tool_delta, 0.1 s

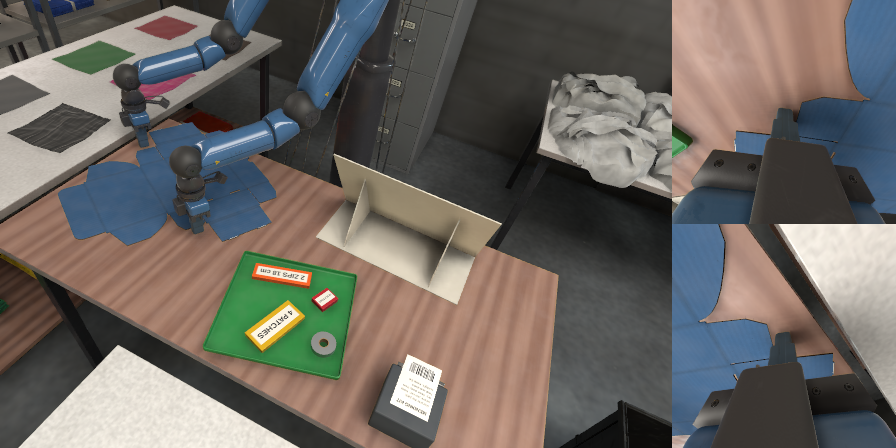R -526 848 1144, 0 100 0, -59 1 81, 0. L -272 850 788, 0 100 0, -58 0 81, 0. Base. Camera 863, 9 70 70, 99 -12 0

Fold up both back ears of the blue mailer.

R500499507500501500500 L499501505500501500500 B500500500
